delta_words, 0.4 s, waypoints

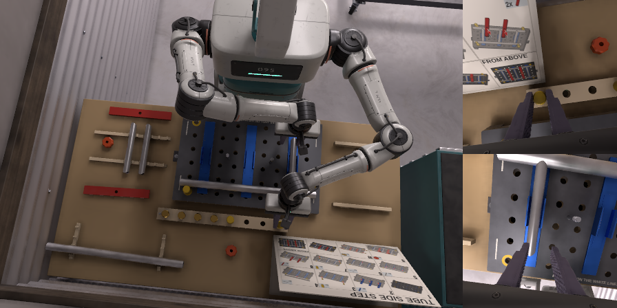R 191 1193 341, 0 100 0, -100 0 10, 42. L 155 1225 66, -3 94 -34, -100 0 10, 24. Base. Camera 2110, -1 97 24, 100 1 0

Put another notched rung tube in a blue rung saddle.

R left 143 up 6 away 17 tipright 1 L right 0 tipaway 0 close 24 B500500500
